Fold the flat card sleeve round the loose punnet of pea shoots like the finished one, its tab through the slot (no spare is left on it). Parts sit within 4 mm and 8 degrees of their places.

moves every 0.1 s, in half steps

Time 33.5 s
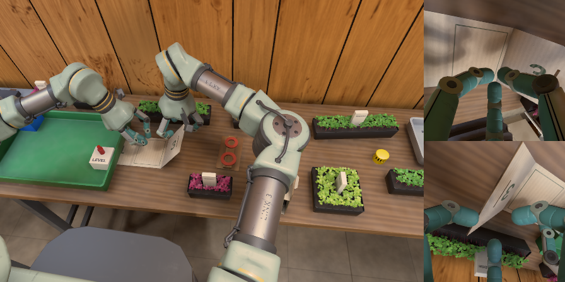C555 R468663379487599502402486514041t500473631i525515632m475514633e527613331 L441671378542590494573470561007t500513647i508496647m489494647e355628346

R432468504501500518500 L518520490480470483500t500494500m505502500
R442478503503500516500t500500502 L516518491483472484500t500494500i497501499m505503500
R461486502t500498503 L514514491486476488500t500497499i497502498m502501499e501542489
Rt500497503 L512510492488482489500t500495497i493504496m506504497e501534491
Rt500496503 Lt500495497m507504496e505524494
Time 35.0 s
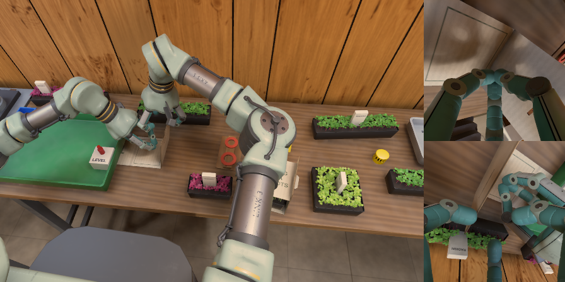C555 R455657381476597504404476514042t500470632i525515632m475514633e521613333 L446677376555583492553472580000t500508647i505496648m493496647e354639343

Rt500497503 L510510497
Rt500498503 L510510497t500496498
L510510497i494503497m505503497
L508510498
L508510500
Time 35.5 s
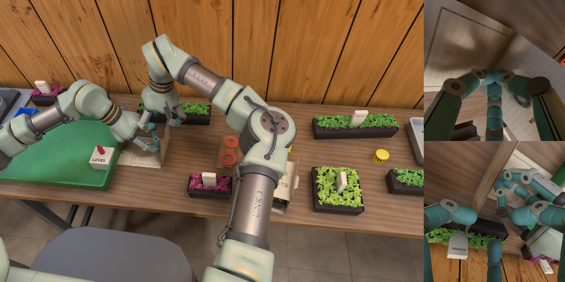C555 R455657381476597504404476514042t500471633i525515632m475514633e521613333 L448679375555583492553472580000t500508647i505496648m493496647e356640343

L508510500i494503496
Rt500498503 L508510500
L508510498
L510510497
L510510497
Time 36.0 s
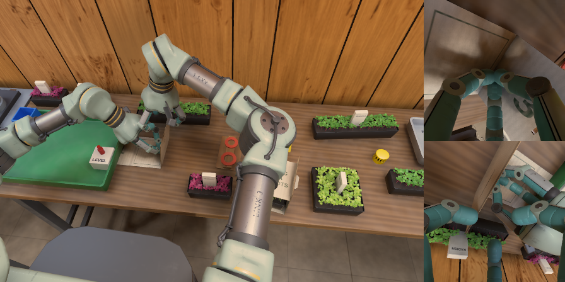C555 R455657381476597504404476514041t500471633i525515632m475514633e521613333 L449682376555583492553472580000t500508647i505496647m493496647e357642343

L510510497
L508510498
L508506498t500497498
L508504498
Rt500497502 L508500498i495503497
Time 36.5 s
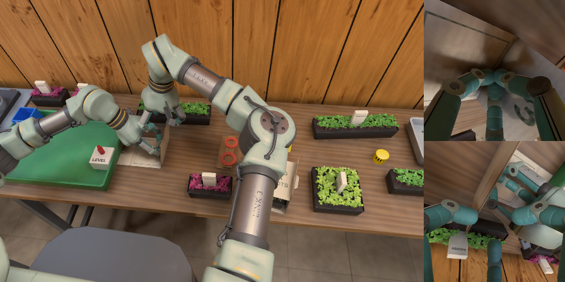C555 R455657381476597504404476514041t500471633i525515632m475514633e521613333 L451684376555583492553472580000t500507647i505496647m493496647e358643343

L509498495t500497498
L509498495t500494496i490505494m509506494
Rt500497502 L511498495t500486492i481511486m518511487
L513498496500500500500t500479487i472516477m526516478
R503504497 L515498493m526515479
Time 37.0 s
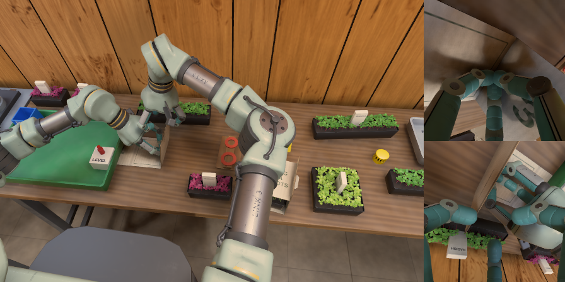C555 R455657381477597504404476514042t500470632i525515632m475514633e521613333 L451684376555583493553472580000t500505645i505496647m494496646e359643344

R505504496 L515498493i473516478
R507504496 L517498493
R509504495 L517498493t500480488i473517478
R509504495 L519498492
R509504495t500499502 L519498492m526516479
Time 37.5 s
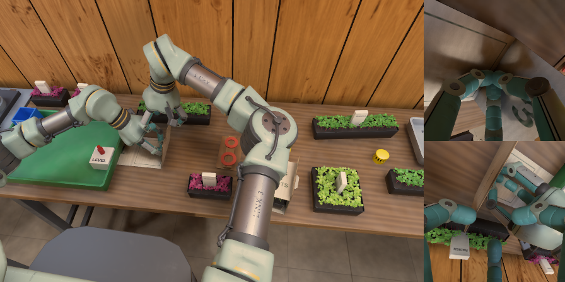C555 R456657380477597504404476514043t500469633i525515632m475514633e522613332 L452684376555583493552472580000t500504645i505495647m495495646e360643344

R510504497t500500502 L519498492
R510504497 L520498492
R510504497 L520498492
Rt500500502 L520498492
R508504498 L522500491
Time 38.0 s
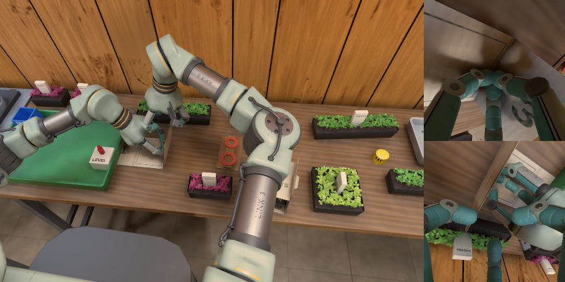C555 R458657380477597504404476514042t500470633i525515632m475514633e524613332 L453684376555583493553472580000t500504645i505495647m495495646e361643344

R510504497 L522500491
R510504497 L522498491
R510504497 L522498491
R510504497 L522498491
R509504495 L522498491
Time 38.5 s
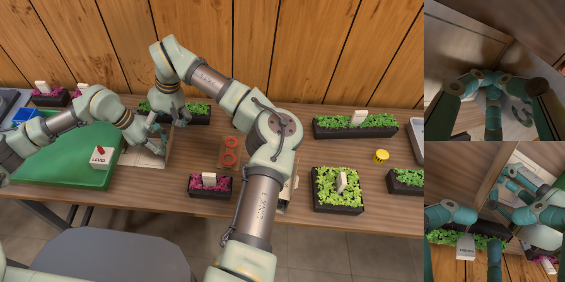C555 R459657380477597504404476514042t500471633i525515632m475514633e525613332 L455684375555583493553472580000t500504645i505495647m495495646e362643345

R507504496 L522498491
R507504496 L522498491
R507504496 L522498491
R510504497 L522498491
R510504497 L524498490
